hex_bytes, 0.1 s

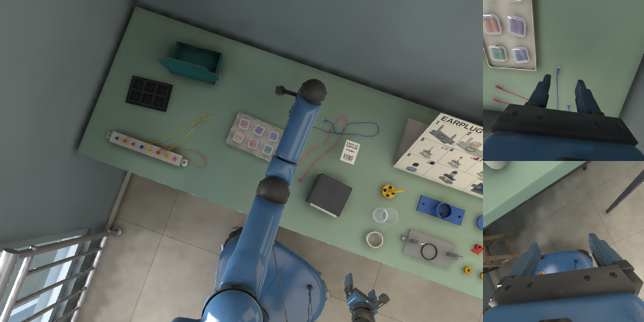R 434 1479 -308, 22 87 44, 80 10 -59, 94. L 195 1359 318, -8 100 0, 49 4 87, 48. Base. Camera 2245, 0 99 10, 100 0 0

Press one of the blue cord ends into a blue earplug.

8008008008008008000007FF7FD7FE7F89217E776A800800800
